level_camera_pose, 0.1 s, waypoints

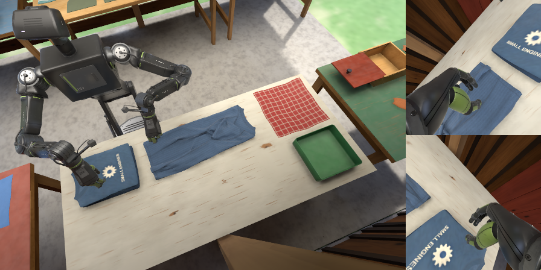R -522 917 231, -7 99 14, 53 16 -83, 29, tips 15 25 124, 23 69 125, 6 69 126, -10 40 66, -21 39 60. L -301 957 462, -3 99 14, -15 -15 98, 30, tips 15 -25 124, 24 -69 126, 6 -69 125, -10 -40 66, -22 -39 59. Base. Camera 1138, -4 90 43, 100 4 0
R369729308493599514553516417029t500500500i500500500m500500500r500500500l500500500 L425739365497599514485485598030t500500500i500500500m500500500r500500500l500500500 B500500500

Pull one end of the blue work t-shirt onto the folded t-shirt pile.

R384735310494599509559511420028t500501500i500499500m500499500r500501499l499500499 L420746367499599511492489599029r500500499l500500499
